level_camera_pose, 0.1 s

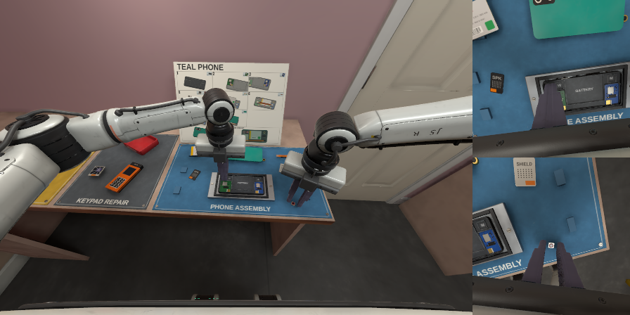R 180 443 226, 0 100 0, 88 0 -47, 21. L -41 438 310, 0 100 0, 100 0 -5, 0. Base. Head 0 48. Camera 471, 0 74 67, 100 0 0
R545611307500600500588500453021 L490610327500600500600500495000 B500500500 E500500

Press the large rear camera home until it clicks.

R545614307500600500588500453021 L490607327500600500600500495000
